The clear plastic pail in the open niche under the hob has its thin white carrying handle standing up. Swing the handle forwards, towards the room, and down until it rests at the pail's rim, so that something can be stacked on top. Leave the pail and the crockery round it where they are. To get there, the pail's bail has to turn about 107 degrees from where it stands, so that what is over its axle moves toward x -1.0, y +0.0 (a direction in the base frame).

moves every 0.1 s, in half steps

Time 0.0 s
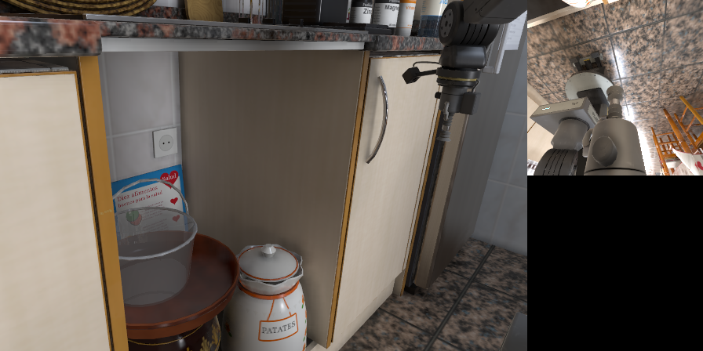C521 R583546424500600500566500575040e582465342

hold
R484504493504498502500
R459510484510496504500
R433514475518494509500
R415518470522492511500
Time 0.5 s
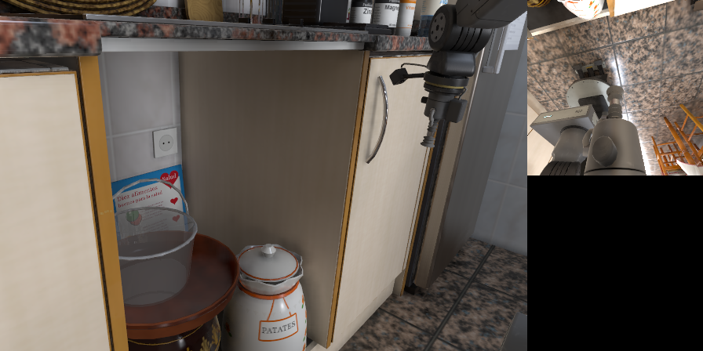C521 R572548419495599510564496577040e583463337

R406520465524490511500
R403522467523488513500
R403522467521488513500
R403522469521490513500
R401520469521490515500
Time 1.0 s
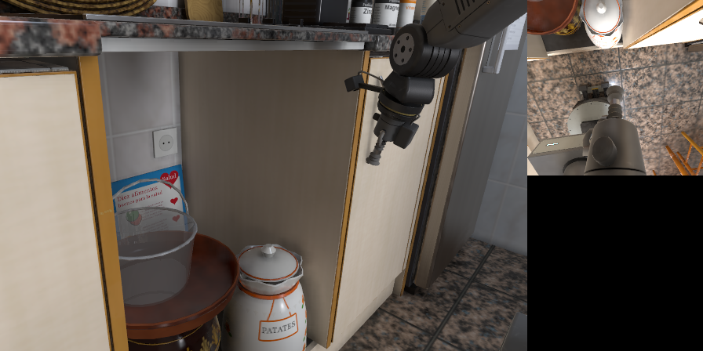C521 R545554411482594529557486581040e584462329

R401520471521488517500
R401520475519488517500
R401520477517490519500
R399520479517492521500
R399520481517492523500
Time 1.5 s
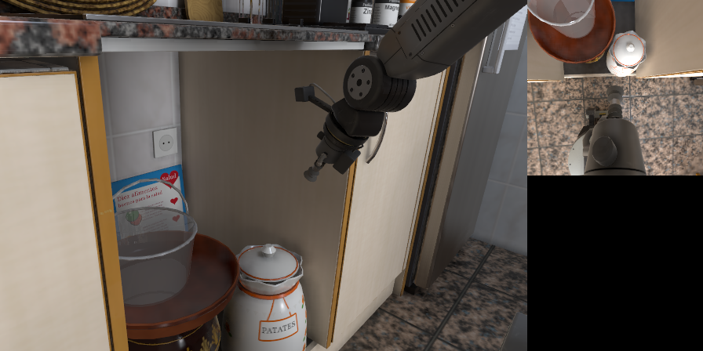C521 R517560404463583542552481583040e578462330

R399518485515494525500
R398518489513496525500
R396518495511496529500
R394516501509498530500
R397512509508500534500
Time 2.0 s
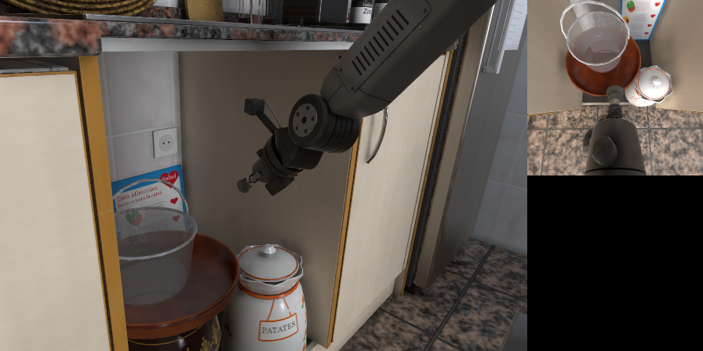C521 R488565402442565549554485583040e568468343

R399512513508502536500
R409510524506506536500
R416508530506508534500
R434504533505506528500
R455502530503506522500
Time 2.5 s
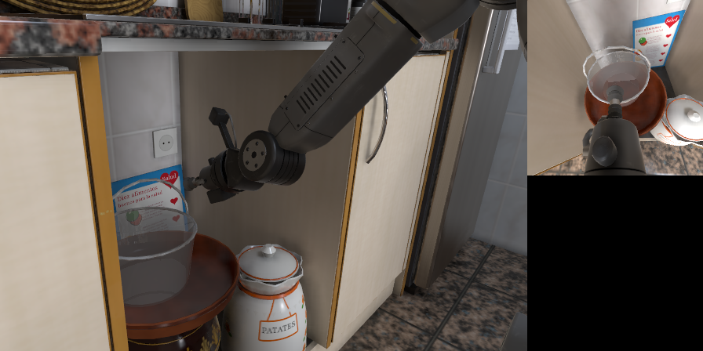C521 R466566409429543556561498579040e557480358

R475500521503504514500
hold
hold
hold
R496502504
R475502515502500502500
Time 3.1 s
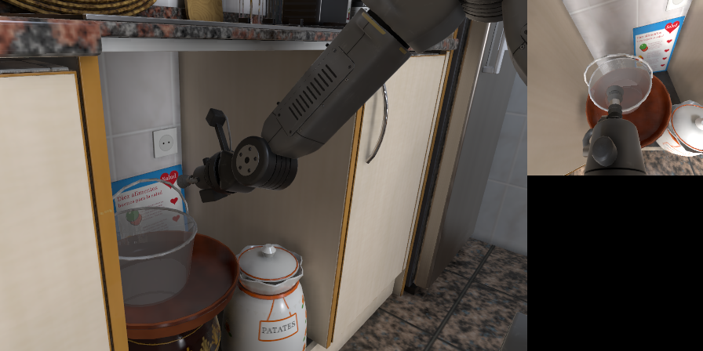C521 R464567411428539557562500579040e555483361

R453500530502500504500
R440502539504498504500
R432502543504498504500
R430500545502498504500
R432500545
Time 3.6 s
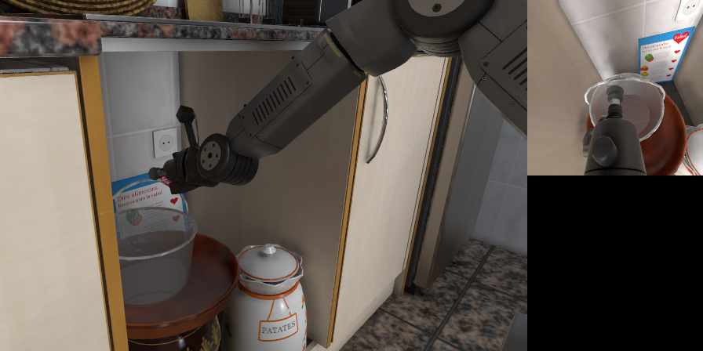C521 R449567420426535557561500579040e546494366

R440502543500500500500
R446506539496500496500
R458514532494500492500
R471520523492500490500
R486524509492500490500
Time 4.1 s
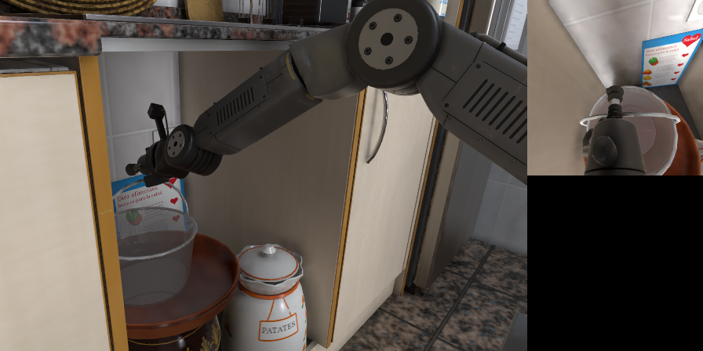C521 R434570432428541555561500579040e535506366

R498524500494500492500
R510514492
R519506483
R523500479
R525502477e524476507
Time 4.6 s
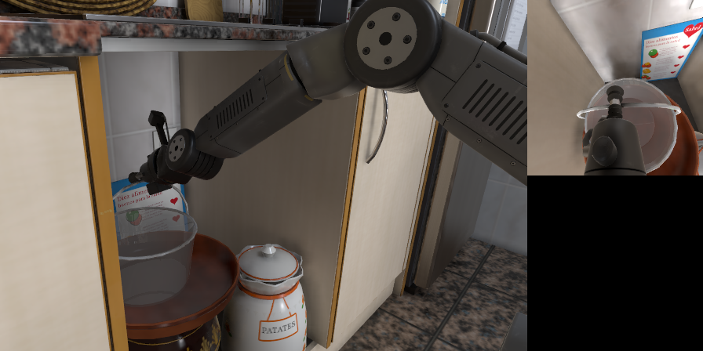C521 R437573429429545554561500579040e536504365

R529506473498500498500
R533512472496500496500
R536516468494500492500
R538522466490500490500
R538530462489500487500
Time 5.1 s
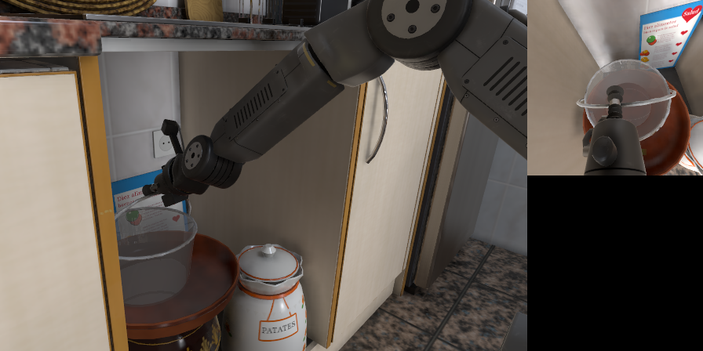C521 R447577420432551552561500579040e541497364

R538538464489500485500
R534544468489500485500
R531548473491500486500
R525546479491500488500
R517538483492500490500
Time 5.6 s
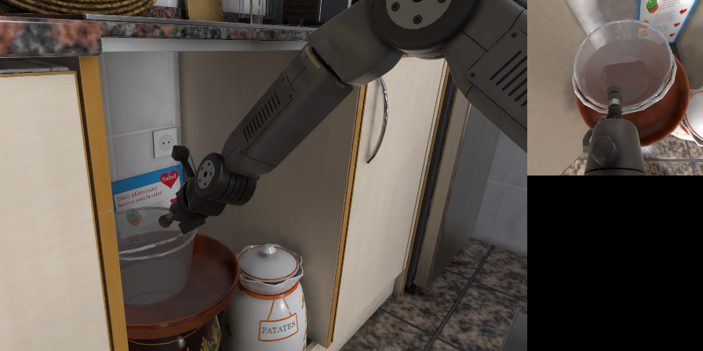C521 R455589412439564546561500579040e540495361

R508520492
R502506498
hold
hold
R521492483
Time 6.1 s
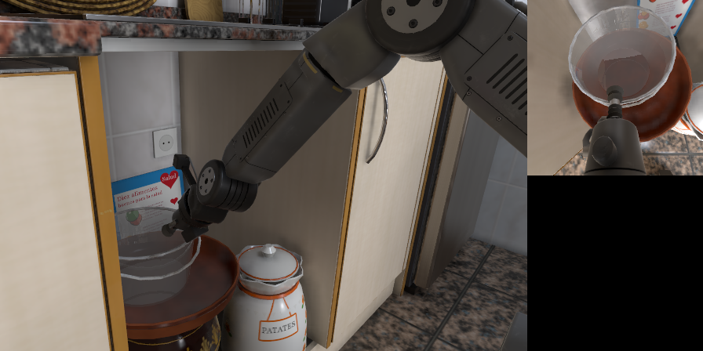C521 R457591410441566546561500579040e539495360

R544486466
R564484453
R575486443
R581484440
R579488440
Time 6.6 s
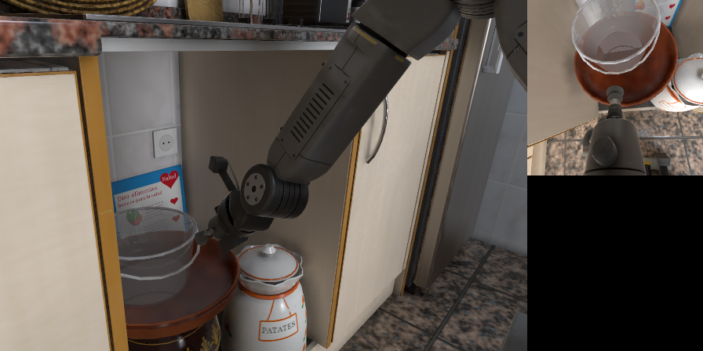C521 R476587396440566546561500579040e551483357

R575490443e545464482
R566492449e541470484
R552496460
R535498474
R517498487
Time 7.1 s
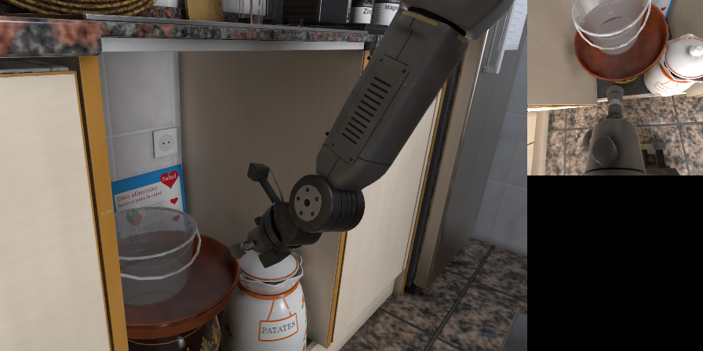C521 R490585385441566546561500579040e560476353

R504500496
hold
hold
hold
hold
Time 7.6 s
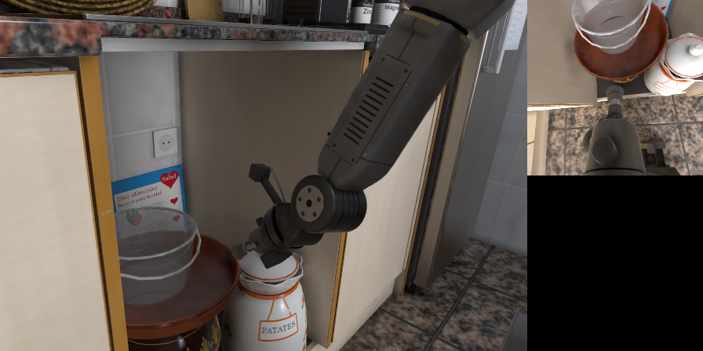C521 R491585385441566546561500579040e560475352

hold
hold
hold
hold
hold
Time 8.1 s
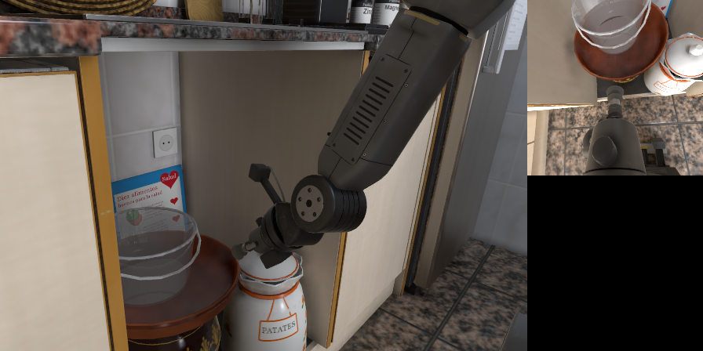C521 R491585385441566546561500579040e560475352

done
